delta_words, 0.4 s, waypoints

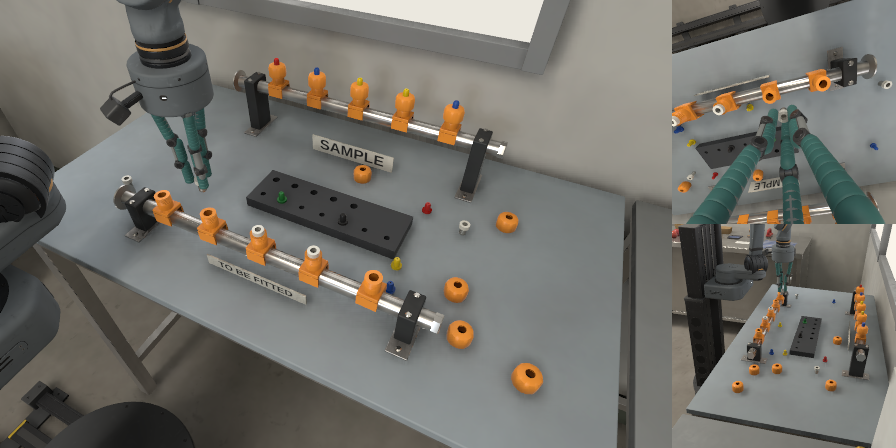R -221 445 549, -1 100 1, -100 -1 -4, 18. Base. Camera 600, 0 71 70, 100 -1 0

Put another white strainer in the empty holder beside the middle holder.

R right 18 near 21 tipaway 0 close 2
